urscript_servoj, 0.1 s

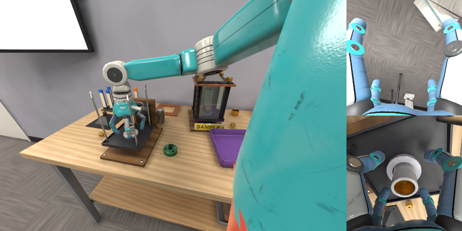R joints 51 48 -58 87 68 -84 -9, 490 -282 852, 1 0 -100, 60 80 0, 77, tips 0 -45 123, 46 0 123, 0 46 123, -44 0 123. L joints 86 100 -59 139 -62 93 -29, 272 330 1150, 1 1 -100, 0 -100 -1, 126, tips 0 73 123, 73 0 123, 0 -73 123, -73 0 123. Torso joints 502. Base. Head -54 29. Camera 129 -74 1122, 51 -71 -48, -81 -58 0
servoj([0.8893, 0.8371, -1.0055, 1.5108, 1.1860, -1.4593, -0.1498]) # right
rq_move(99) # right
set_thumb([0.000, -0.045, 0.123]) # right
set_index([0.046, 0.000, 0.123]) # right
set_middle([0.000, 0.046, 0.123]) # right
set_ring([-0.044, 0.000, 0.123]) # right
servoj([1.5039, 1.7471, -1.0296, 2.4285, -1.0745, 1.6197, -0.5071]) # left
rq_move(0) # left
set_thumb([0.000, 0.073, 0.123]) # left
set_index([0.073, 0.000, 0.123]) # left
set_middle([0.000, -0.073, 0.123]) # left
set_ring([-0.073, 0.000, 0.123]) # left
set_torso([0.502])
set_base([0.000, 0.000, 0.0000])
set_head([-0.9494, 0.5001])

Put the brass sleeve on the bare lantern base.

servoj([0.9483, 0.8961, -0.9904, 1.5866, 1.2554, -1.5230, -0.1164]) # right
rq_move(102) # right
set_thumb([0.000, -0.044, 0.123]) # right
set_index([0.044, 0.000, 0.123]) # right
set_middle([0.000, 0.045, 0.123]) # right
set_ring([-0.045, 0.000, 0.123]) # right
set_head([-0.9477, 0.5001])
